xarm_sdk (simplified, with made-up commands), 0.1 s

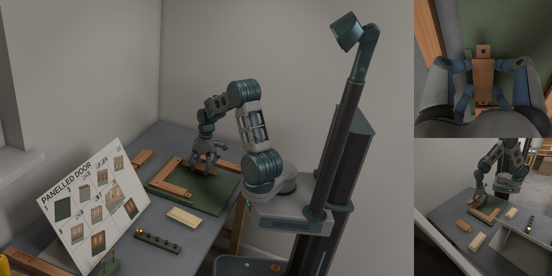R 367 -177 842, -1 0 -100, 91 42 -1, 65, tips 0 -42 157, 42 0 157, 0 42 157, -42 0 157. Base. Camera 373 1263 1850, -1 -86 -51, -99 -5 10
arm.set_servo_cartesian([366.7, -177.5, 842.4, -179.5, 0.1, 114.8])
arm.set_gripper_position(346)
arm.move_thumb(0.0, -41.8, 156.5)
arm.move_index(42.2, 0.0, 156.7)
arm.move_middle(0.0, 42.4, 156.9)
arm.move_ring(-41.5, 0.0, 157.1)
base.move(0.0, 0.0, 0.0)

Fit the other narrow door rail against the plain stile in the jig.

arm.set_servo_cartesian([376.2, -183.5, 836.9, -179.5, 0.3, 114.9])
arm.set_gripper_position(266)
arm.move_thumb(0.0, -36.2, 155.1)
arm.move_index(31.4, 0.0, 154.0)
arm.move_middle(0.0, 31.6, 154.2)
arm.move_ring(-30.6, 0.0, 154.4)
